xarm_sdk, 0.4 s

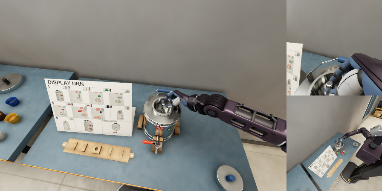R 454 -33 224, -18 74 -65, 97 24 -1, 6, tips 13 25 104, 13 50 105, 5 38 53, -8 36 47, -18 35 43. Base. Camera 126 9 676, 62 10 -78, 15 -99 0
arm.set_servo_cartesian([453.7, -32.8, 223.9, -179.5, -49.4, 103.2])
arm.set_gripper_position(64)
arm.move_thumb(13.0, 25.1, 104.0)
arm.move_index(13.4, 49.8, 105.2)
arm.move_middle(5.1, 37.8, 53.2)
arm.move_ring(-8.5, 35.8, 47.0)
arm.move_little(-18.5, 34.9, 42.6)
base.move(0.0, 0.0, 0.0)

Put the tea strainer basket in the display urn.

arm.set_servo_cartesian([453.9, -36.1, 226.6, -179.5, -49.4, 103.2])
arm.set_gripper_position(208)
arm.move_thumb(12.8, 17.7, 104.1)
arm.move_index(12.3, 60.9, 105.2)
arm.move_middle(5.1, 37.3, 57.2)
arm.move_ring(-8.4, 33.8, 50.6)
arm.move_little(-18.5, 33.8, 45.1)
base.move(-0.1, 0.2, 0.0)
